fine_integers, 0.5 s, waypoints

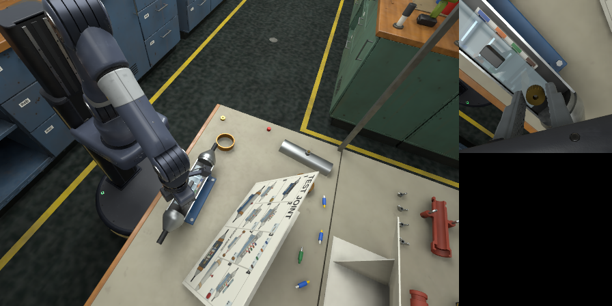R 456 -121 105, 0 0 -100, 94 -34 0, 28. Base. Camera 680 -304 785, -23 51 -83, 86 51 8
45635,-12143,10548,-25752,-17988,40,2788,0,0,0

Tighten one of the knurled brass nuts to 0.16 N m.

45691,-12134,10606,-12407,-28833,-42,2788,5,-62,7
